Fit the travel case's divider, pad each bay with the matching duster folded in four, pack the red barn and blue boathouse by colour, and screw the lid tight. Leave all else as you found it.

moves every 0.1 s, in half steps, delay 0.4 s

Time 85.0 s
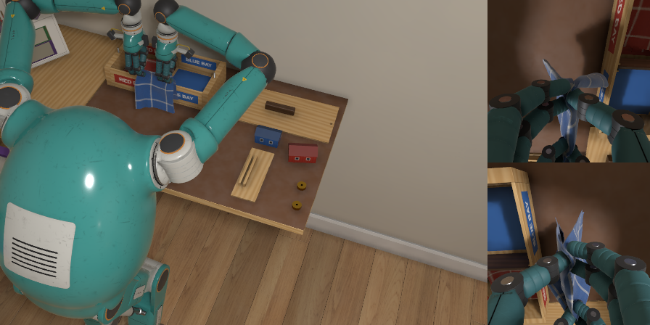C549 R452787590495600502467500405000t500494644i512506644m488507647e518745551 L433788597505600498533500595000t500506645i512493643m488494647e354737605

hold
hold
R506524506 L502524506
R510544512 L506544513
R520544520 L515544523
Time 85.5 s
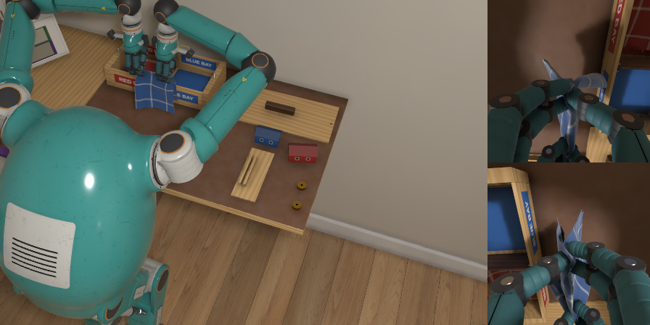C549 R452787590495600502467500405000t500494644i512506644m488507647e518745551 L433788597505600498533500595000t500506645i512493643m488494647e354737605

R532530527502502499500 L525532531503500501500
R540518531503502498500 L534520533504500499500
R543510532503500498500 L536510533504500499500
R544506533503500498500 L538506535504500499500
R544506533505502497500 L538506535504500499500
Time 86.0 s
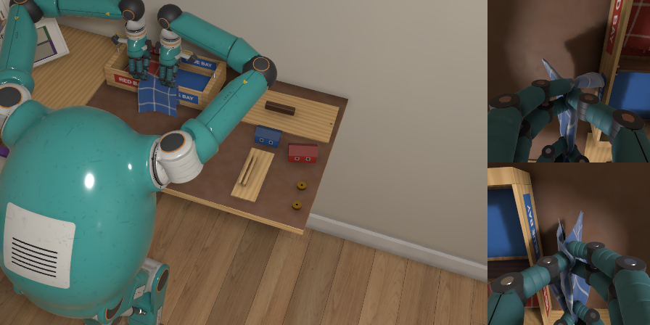C549 R456795594495600502467500406000t500494644i512506644m488507647e520750551 L436796602505600499533500594000t500506645i512493643m488494647e357741606

R544506533505502497500 L538508535503500498500
R541506530 L535506535503500498500
R528504520502500499500 L522506522
R513502508 L507502510
hold
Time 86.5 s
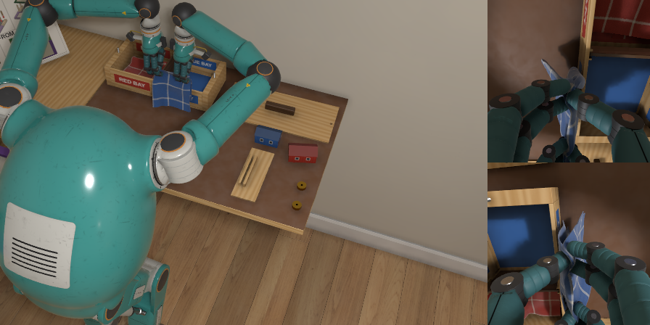C549 R466797603496600506467504406000t500494644i512506644m488507647e522752550 L446797610506600502533496594000t500506645i512493643m488494647e367743607

hold
hold
hold
hold
hold
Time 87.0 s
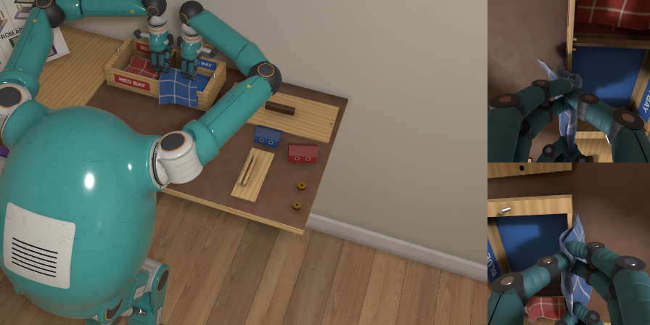C549 R469797606497600506467505406000t500494644i512506644m488507647e522752549 L449797613507600503534495594000t500506645i512493643m488494647e370744606

R511516524509500496500e500500500 L505518526511498498500
R518532548517500493500e498508504 L511536550518498495500
R520542556519502492500e499516503 L515546559520500494500
R522546555517502493500 L514548558517500493500
R522546552517500493500 L515546555516498495500
R523552549517500493500 L515552552517498496500
R523548549517500493500 L515550552518500495500
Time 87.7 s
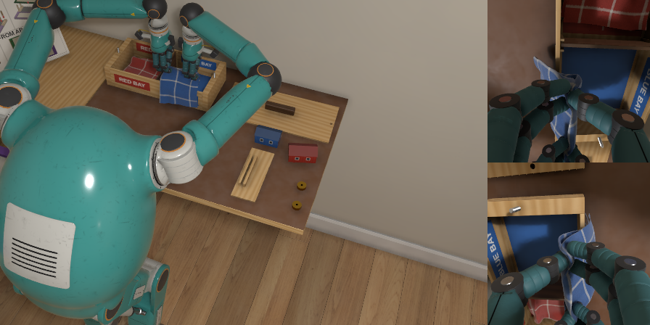C549 R471802613499599514468513406000t500494644i512506644m488507647e522754550 L451802620509599511533487594000t500506645i512494643m488495647e371747607

R522548548516500495500 L514550551516500495500
R519548540513502494500 L511550543514500496500
R516548532511502495500 L509550535511500498500
R514546522 L505546526506498498500
R512542514 L501544516
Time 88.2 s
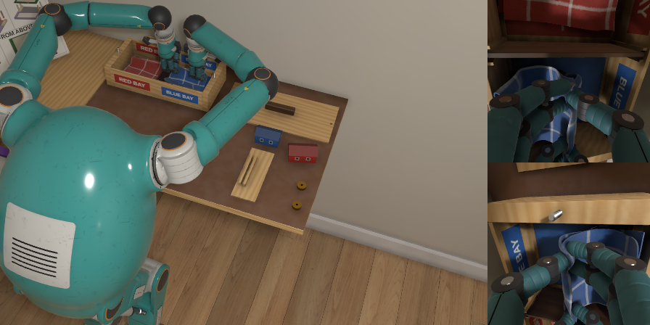C549 R476814627504596528469528409000t500494644i512506644m488507647e520761552 L456814634514596525532472590000t500506645i512494643m488495647e374753608

R507526507 L498528511
hold
hold
R506502498
Rt500524485m500476487 L497504502t500474483
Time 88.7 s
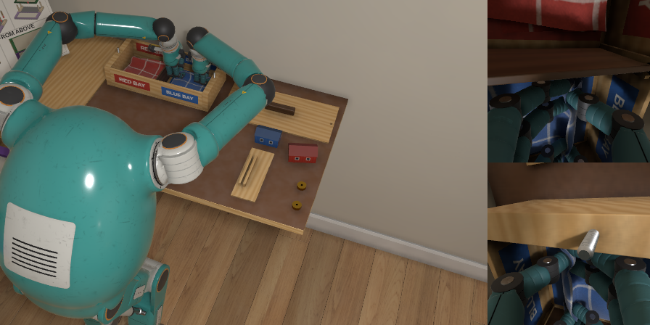C549 R478825634506594534469534411000t500494644i512506644m488507647e519767554 L459826640516594530531466589000t500506645i512494643m488495647e376760608

Rt500516490i500490495m500484491 Lt500483489i500506497m500517491
Rt500499498i500503500m500500497 Lt500501497i500495501m500499497
Rt500487501i500513502m500512499 Lt500514501i500487503m500487499
Rt500485502i500514502m500514500 Lt500516502i500486504m500485500
Rt500486503i500512502m500513501 Lt500515502m500486501
Rt500495501i500505501m500506501 Lt500506501i500496501m500494501
Ri500501500m500501500 Lt500501500
